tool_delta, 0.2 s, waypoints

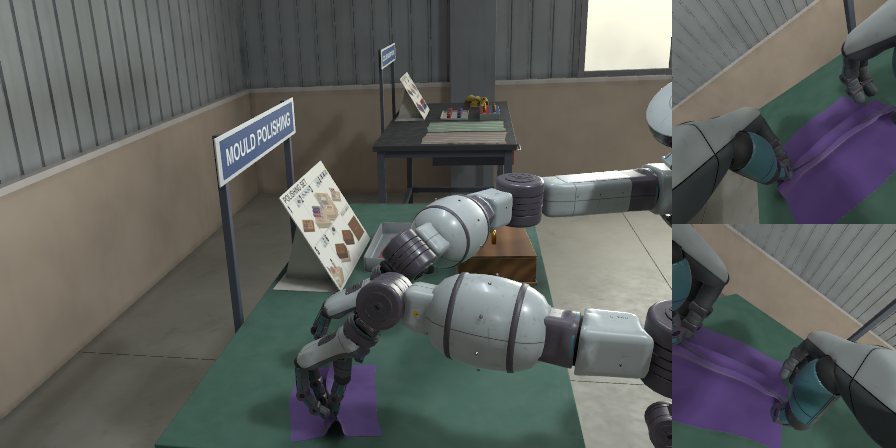R -24 685 1224, -10 99 2, -98 -11 19, 44, tips 21 26 153, 30 90 154, 6 90 154. L -55 686 1037, 0 100 0, 98 1 -19, 0, tips 21 -48 155, 25 -65 155, 6 -60 153. Base. Camera 733, -2 31 95, 100 6 0

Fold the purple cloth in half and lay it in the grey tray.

R499500499498500500501t500499500i500500500m500500500 L500500500t504469488i503520492m501505497 B500500500
